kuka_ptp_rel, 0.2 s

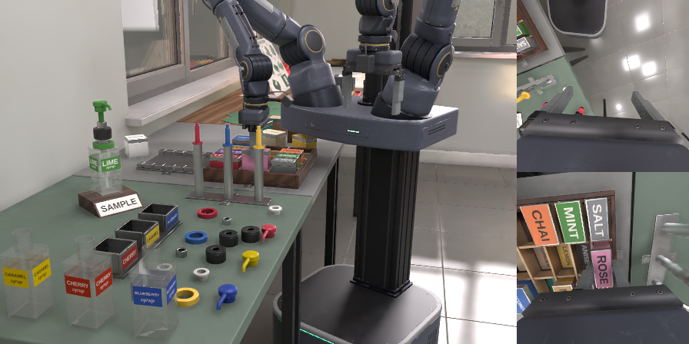R joints 13 49 30 120 -70 45 138, 378 -119 87, 0 0 -100, 91 42 0, 32. L joints -4 16 -2 109 -23 58 15, 409 238 259, 0 0 -100, 0 100 0, 110. Torso joints 530. Base. Camera 1537 862 495, -73 -62 -29, -64 77 0

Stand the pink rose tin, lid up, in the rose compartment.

R: PTP_REL {A1 -0.65, A2 1.95, A3 -1.87, A4 -0.33, A5 -2.41, A6 -1.47, A7 1.74}
R: GRIP(26.6)
